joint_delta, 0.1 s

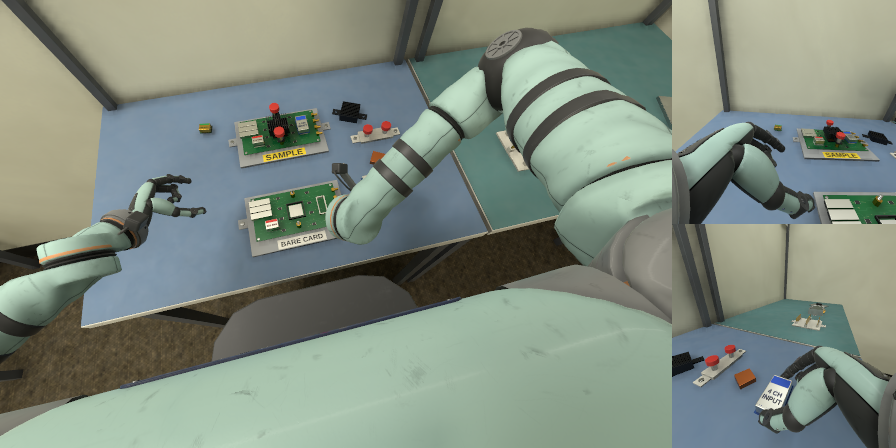R joints 78 33 -115 119 93 -141 -85, 385 -186 72, 67 1 -74, 2 -100 0, 28, tips 13 11 104, 13 65 105, 5 38 52. L joints 6 63 -34 130 23 -42 119, 401 184 131, 23 -73 -65, -95 -31 0, 42, tips 13 -2 104, 13 -77 105, 5 -36 62. Torso joints 305. Base. Head -14 63. Camera 85 -13 610, 37 -11 -92, -24 -97 2

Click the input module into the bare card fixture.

R481527485549317537360485t501520496i502480496m500500500 L500500500500500500500499t500501500i500500500m500500500 B500500500
